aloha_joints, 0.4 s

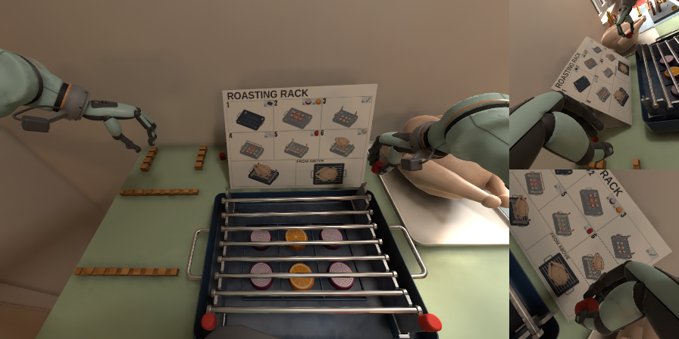R joints 65 55 -37 109 87 -93 59, 563 -150 172, 1 0 -100, 89 46 1, 14, tips 13 25 105, 18 52 105, 4 52 105. L joints -8 99 30 108 145 -71 -2, 438 365 253, -5 -19 -98, -77 63 -8, 18, tips 13 -24 105, 18 -54 105, 4 -54 106. Torso joints 179. Base. Head 16 37. Camera 185 25 533, 63 22 -75, 27 -96 -6
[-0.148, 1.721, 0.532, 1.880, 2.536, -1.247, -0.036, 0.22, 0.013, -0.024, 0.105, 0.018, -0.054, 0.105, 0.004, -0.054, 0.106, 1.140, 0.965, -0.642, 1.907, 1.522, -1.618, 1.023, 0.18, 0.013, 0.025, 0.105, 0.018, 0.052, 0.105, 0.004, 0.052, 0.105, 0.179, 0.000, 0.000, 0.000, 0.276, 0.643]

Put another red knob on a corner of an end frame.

[-0.148, 1.720, 0.533, 1.880, 2.535, -1.247, -0.036, 0.22, 0.013, -0.024, 0.105, 0.018, -0.053, 0.105, 0.004, -0.054, 0.106, 1.095, 0.954, -0.668, 1.973, 1.481, -1.601, 1.045, 0.00, 0.013, 0.035, 0.102, 0.018, 0.046, 0.104, 0.004, 0.048, 0.104, 0.179, 0.000, 0.000, 0.000, 0.275, 0.643]
